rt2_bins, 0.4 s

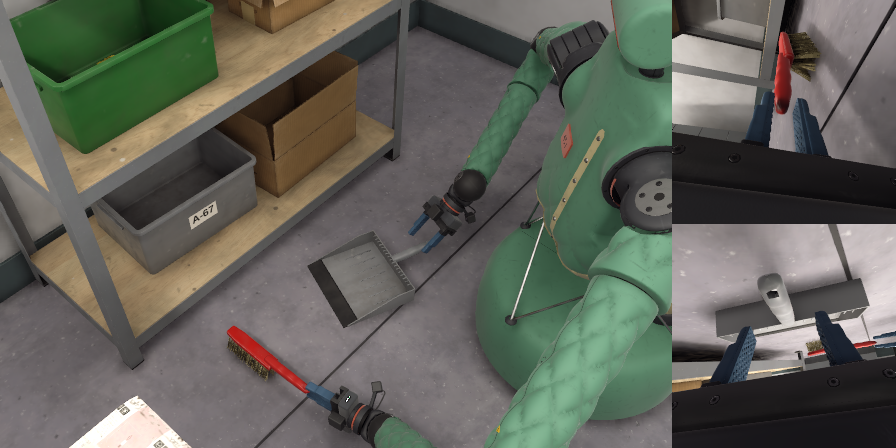R 383 -276 85, 64 27 -72, -38 92 0, 64. L 699 170 64, 79 -61 -7, -5 5 -100, 22. Camera 664 1032 1548, -2 -69 -73, -100 5 -2

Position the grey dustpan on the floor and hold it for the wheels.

0 128 128 128 128 128 128 107 128 128 128 128 128 128 254
